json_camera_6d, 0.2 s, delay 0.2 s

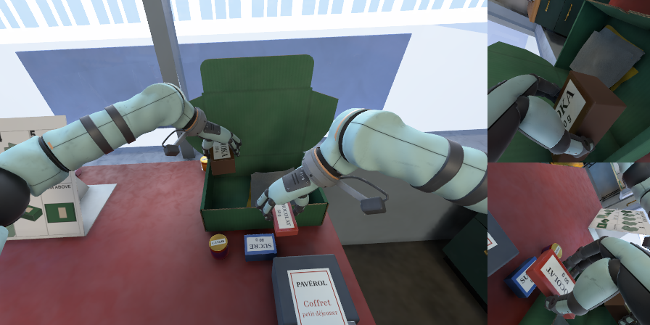R 71 97 417, 1 64 77, -99 9 -6, 36, tips 13 11 105, 18 59 106, 3 59 105. L -59 -23 575, -1 53 85, -99 12 -9, 60, tips 13 -6 104, 17 -83 106, 4 -74 105. Base. Head 8 24. Camera 1277, -3 -78 -62
{"right": {"position": [0.071, 0.097, 0.417], "rotation": [0.113, 0.767, -0.632, -0.994, 0.093, -0.065], "gripper": 0.036, "thumb": [0.013, 0.011, 0.105], "index": [0.018, 0.059, 0.106], "middle": [0.003, 0.059, 0.105]}, "left": {"position": [-0.059, -0.023, 0.575], "rotation": [0.156, 0.839, -0.522, -0.988, 0.125, -0.094], "gripper": 0.060, "thumb": [0.013, -0.006, 0.104], "index": [0.017, -0.083, 0.106], "middle": [0.004, -0.074, 0.105]}, "base": [0.000, 0.000, 0.000], "head": [0.139, 0.420]}

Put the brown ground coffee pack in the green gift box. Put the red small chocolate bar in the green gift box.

{"right": {"position": [0.082, 0.089, 0.425], "rotation": [0.039, 0.783, -0.621, -0.999, 0.046, -0.005], "gripper": 0.021, "thumb": [0.013, 0.022, 0.103], "index": [0.018, 0.053, 0.104], "middle": [0.003, 0.055, 0.104]}, "left": {"position": [-0.039, -0.013, 0.590], "rotation": [0.050, 0.849, -0.527, -0.998, 0.055, -0.006], "gripper": 0.044, "thumb": [0.013, -0.014, 0.105], "index": [0.016, -0.081, 0.106], "middle": [0.004, -0.069, 0.105]}, "base": [0.000, 0.000, 0.000], "head": [0.139, 0.420]}
